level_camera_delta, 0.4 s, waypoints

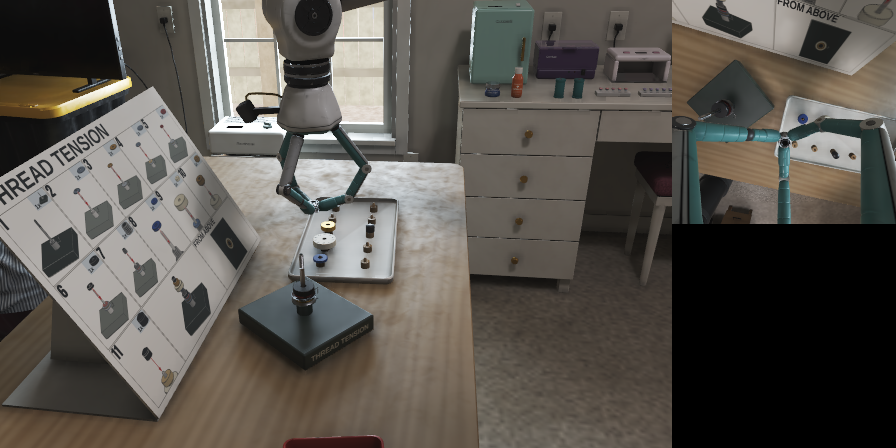R -44 396 792, 0 100 0, 41 0 91, 12, tips 0 -12 166, 11 6 167, -10 6 167. Base. Camera 494, -1 45 89, 100 3 0

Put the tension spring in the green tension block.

R489487393500535499488t500506497i492496495m509497496 B500500500
